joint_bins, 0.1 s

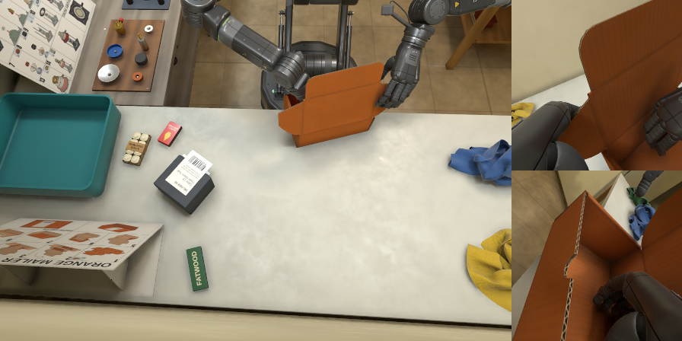R joints 99 33 -100 93 95 -39 -33, 560 -34 778, 25 -1 -97, 10 100 2, 65, tips 15 7 124, 21 86 125, 4 87 125, -12 88 122, -25 87 110. L joints 104 54 -90 124 51 -60 86, 527 115 898, 16 -35 -92, -98 2 -18, 67, tips 15 -7 124, 20 -90 125, 4 -87 125, -12 -88 122, -27 -89 109. Torso joints 169. Base. Camera 1103 -159 1709, -37 -6 -93, -6 100 -4

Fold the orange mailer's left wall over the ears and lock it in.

128 128 128 128 128 128 128 170 128 128 128 128 128 128 128 128 128 128 128 128 128 128 128 128 137 128 128 133 135 118 173 128 128 128 128 128 128 128 128 128 128 128 128 128 128 128 128 128 128 128
